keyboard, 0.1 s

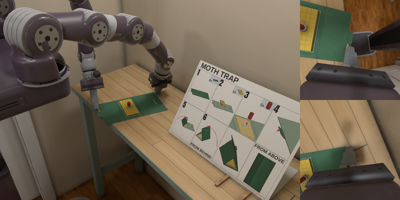R 30 679 1100, -12 92 37, 93 -3 37, 0. L -243 678 975, 16 86 -49, -93 -3 -37, 0. Base. Camera 695, -1 55 83, 100 1 0

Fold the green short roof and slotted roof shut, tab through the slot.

R> r1 L> r1
